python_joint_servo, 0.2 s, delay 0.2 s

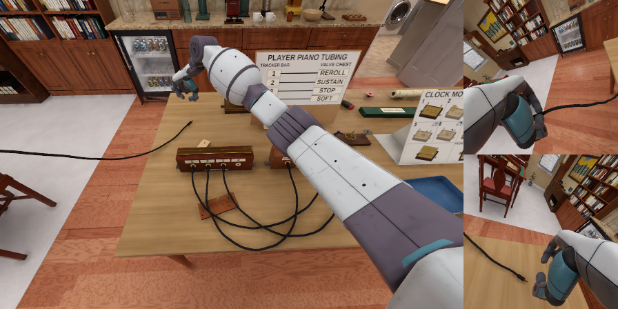R joints 93 4 -46 53 58 -71 -23, 946 95 948, 0 -2 -100, 57 82 -2, 11, tips 24 36 133, 26 81 135, 9 54 92. L joints 24 64 34 131 54 -108 46, 507 546 1121, -1 0 -100, -85 -53 1, 0, tips 24 -44 133, 27 -68 136, 9 -56 79. Torso joints 450. Base. Head -8 50. Camera 207 -10 1402, 64 -9 -77, -14 -99 0
right.servo_j([1.622, 0.077, -0.807, 0.919, 1.015, -1.234, -0.400])
right.gripper.move(0.011)
right.move_thumb(0.024, 0.036, 0.133)
right.move_index(0.026, 0.081, 0.135)
right.move_middle(0.009, 0.054, 0.092)
left.servo_j([0.417, 1.121, 0.597, 2.283, 0.946, -1.891, 0.810])
left.gripper.move(0.000)
left.move_thumb(0.024, -0.044, 0.133)
left.move_index(0.027, -0.068, 0.136)
left.move_middle(0.009, -0.056, 0.079)
torso.move(0.450)
base.move(0.000, 0.000, 0.000)
head.move(-0.138, 0.873)

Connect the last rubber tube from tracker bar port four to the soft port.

right.servo_j([1.645, 0.027, -0.804, 0.786, 1.005, -1.162, -0.467])
left.servo_j([0.417, 1.118, 0.600, 2.282, 0.948, -1.890, 0.808])
left.move_thumb(0.027, -0.061, 0.125)
left.move_index(0.032, -0.047, 0.120)
left.move_middle(0.009, -0.055, 0.080)
